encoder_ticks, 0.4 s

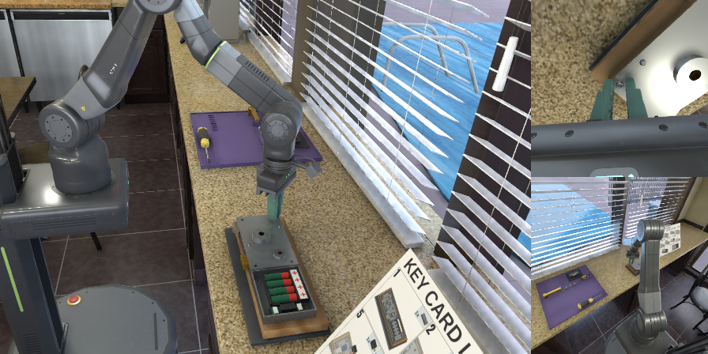R joints 27 45 78 0 57 -167, 515 -310 936, -1 0 -100, -65 -76 0, 14. Torso joints 481. Base. Camera 261 -1140 1544, 23 83 -51, 97 -24 5
2359,2565,2931,2046,2698,153,14,481,0,0,2048

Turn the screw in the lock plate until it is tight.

2359,2565,2931,2046,2698,154,0,481,0,0,2048
